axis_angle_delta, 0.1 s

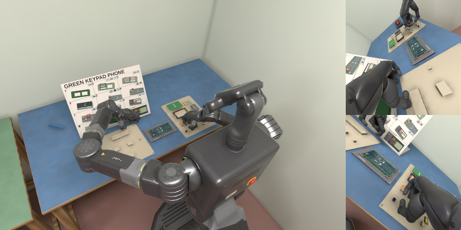R 377 -142 28, 0 5 -100, 99 14 1, 4, tips 17 33 107, 18 61 108, 6 43 74, -10 41 66, -21 39 60. L 533 144 32, 0 0 -100, -9 100 0, 29, tips 16 -16 107, 16 -78 108, 6 -44 74, -10 -40 66, -22 -39 60. Base. Camera -212 437 1015, 53 -41 -74, -54 -84 9

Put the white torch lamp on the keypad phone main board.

right position: -0.9 -2.7 -0.8; rotation: -0.23 0.02 -0.97 7.6; gripper: 0.4; thumb: 0.0 0.0 0.0; index: 0.0 -0.1 0.0; middle: 0.0 0.0 0.0; ring: 0.0 0.0 -0.1; little: 0.0 0.0 0.0
left gripper: 3.0; thumb: 0.0 -0.1 0.0; index: 0.0 0.0 0.0; middle: 0.0 0.0 0.0; ring: 0.0 0.0 0.0; little: 0.0 0.0 0.0
base: 0.0 0.0 0.0
